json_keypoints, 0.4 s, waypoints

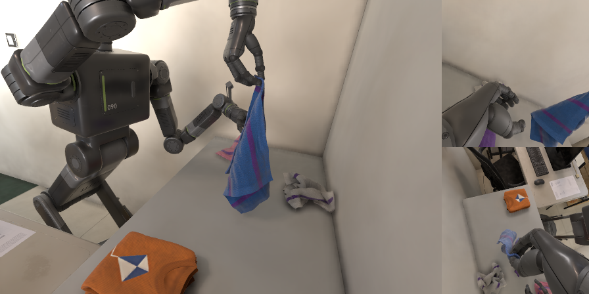R 536 7 1236, 55 38 -75, -44 -62 -64, 0, tips 15 43 122, 21 57 125, 4 56 124, -12 52 122, -27 54 109. L 458 229 1021, 40 -86 -31, -91 -42 0, 37, tips 15 -21 125, 21 -73 125, 4 -73 126, -13 -73 122, -27 -75 109. Base. Camera 715 -563 1304, -38 83 -40, 89 45 9
{"right": {"points": [470.2, -38.8, 1325.6, 540.4, 12.9, 1242.6, 531.6, 0.4, 1229.7], "thumb": [15.3, 43.5, 122.3], "index": [20.8, 57.0, 125.3], "middle": [4.1, 56.4, 124.1], "ring": [-12.4, 51.8, 122.0], "little": [-27.4, 54.3, 109.4]}, "left": {"points": [410.1, 332.1, 1058.2, 432.2, 216.6, 1021.0, 483.7, 240.4, 1021.0], "thumb": [15.1, -21.0, 124.6], "index": [21.0, -72.5, 125.4], "middle": [4.4, -73.0, 125.7], "ring": [-12.7, -73.0, 121.8], "little": [-27.3, -75.5, 109.0]}, "base": [0.0, 0.0, 0.000]}

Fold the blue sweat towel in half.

{"right": {"points": [470.1, -38.9, 1325.8, 540.3, 12.8, 1242.8, 531.4, 0.3, 1229.8], "thumb": [17.4, 58.6, 115.6], "index": [19.8, 46.0, 120.8], "middle": [4.6, 52.7, 122.4], "ring": [-12.5, 51.7, 122.0], "little": [-27.4, 54.8, 109.4]}, "left": {"points": [410.1, 332.1, 1058.2, 432.3, 216.7, 1021.0, 483.6, 240.4, 1021.0], "thumb": [15.1, -20.8, 124.6], "middle": [4.4, -72.9, 125.8], "ring": [-12.7, -73.8, 121.8], "little": [-27.3, -75.7, 109.0]}, "base": [-0.2, 0.0, 0.000]}
